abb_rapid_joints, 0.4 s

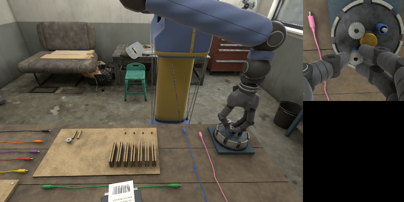R joints 96 5 -107 91 -74 5 89, 733 148 117, 1 0 -100, 8 100 0, 11, tips 0 -17 176, 15 17 178, -15 14 177. Torso joints 733. Base. Camera 1228 -190 579, -82 -1 -57, -2 100 1
MoveAbsJ [96.4,5.5,-106.6,90.7,-74.1,5.4,89.5], vmax, fine, tool0;
g_MoveTo 10.5;
Set_thumb [0.0,-17.4,175.5];
Set_index [15.2,17.0,178.2];
Set_middle [-15.2,14.4,177.4];
Set_torso [733.0];
Set_base [0.0,0.0,0.0];

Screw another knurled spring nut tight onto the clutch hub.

MoveAbsJ [94.0,6.0,-103.5,90.4,-77.3,3.1,131.8], vmax, fine, tool0;
g_MoveTo 0.0;
Set_thumb [0.0,-12.6,173.8];
Set_index [15.2,11.3,176.4];
Set_middle [-15.2,7.4,174.6];
Set_torso [734.7];
